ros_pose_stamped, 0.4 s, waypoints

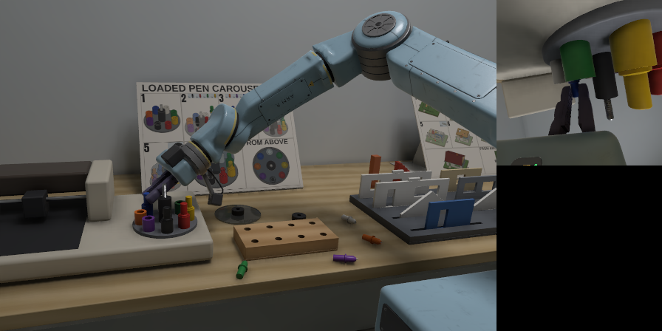R 473 509 92, -22 78 -59, -96 -27 0, 11. Camera -221 527 358, 92 -27 -29, -27 -96 4
pose: {position: {x: 0.4727, y: 0.5092, z: 0.0916}, orientation: {x: -0.711, y: 0.538, z: 0.363, w: 0.272}}
gripper: {position: 0.0109}

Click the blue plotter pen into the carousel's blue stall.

pose: {position: {x: 0.4721, y: 0.5074, z: 0.0956}, orientation: {x: -0.713, y: 0.534, z: 0.363, w: 0.273}}
gripper: {position: 0.0252}
